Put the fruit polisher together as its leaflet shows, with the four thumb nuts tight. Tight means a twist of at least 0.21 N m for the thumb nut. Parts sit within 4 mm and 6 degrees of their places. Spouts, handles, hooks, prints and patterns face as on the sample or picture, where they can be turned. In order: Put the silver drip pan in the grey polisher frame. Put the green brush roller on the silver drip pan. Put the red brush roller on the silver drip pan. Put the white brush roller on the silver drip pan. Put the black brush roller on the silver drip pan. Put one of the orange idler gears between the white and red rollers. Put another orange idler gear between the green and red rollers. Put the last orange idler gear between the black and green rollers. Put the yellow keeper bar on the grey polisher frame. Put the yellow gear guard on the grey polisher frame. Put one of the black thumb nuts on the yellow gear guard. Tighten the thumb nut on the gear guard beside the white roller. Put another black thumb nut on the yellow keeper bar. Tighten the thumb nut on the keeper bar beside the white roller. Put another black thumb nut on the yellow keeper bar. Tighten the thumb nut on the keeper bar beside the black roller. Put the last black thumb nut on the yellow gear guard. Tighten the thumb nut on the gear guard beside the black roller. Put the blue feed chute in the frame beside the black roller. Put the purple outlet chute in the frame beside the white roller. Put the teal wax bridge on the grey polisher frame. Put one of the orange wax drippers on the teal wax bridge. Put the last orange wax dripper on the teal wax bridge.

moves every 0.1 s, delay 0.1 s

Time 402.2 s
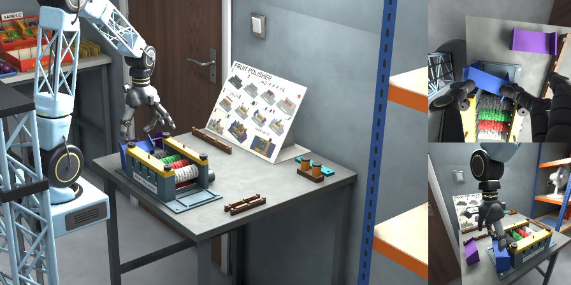C524 R436741831499600501574500567062t500434678i530607670m500519670r470611668e394601750

R500488500502468504500i500510492m500528499
R500487500501464505500t500499499m500511499
R500487499501462505500
R499489500500462505500m500501500
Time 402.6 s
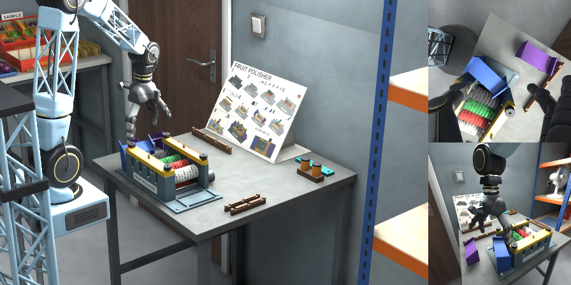C524 R436736831493600501540501592122t500426676i530624657m500572678r470624658e393601748

R499491500499465505500
R499492500499469504500
R499493499499475503500
R497493498499477503500
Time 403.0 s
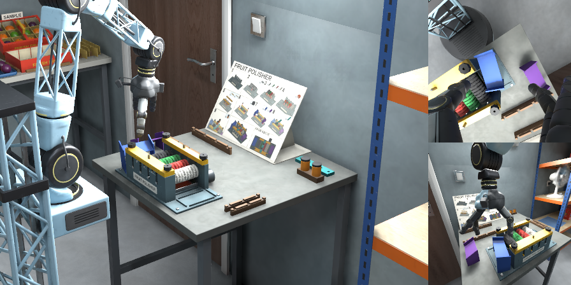C524 R435732831488599496491503600124t500426676i530625657m500573678r470624657e395601749

R495492498498475503500
R492492497498471503500
R489495496497466503500
R488501496496465503500
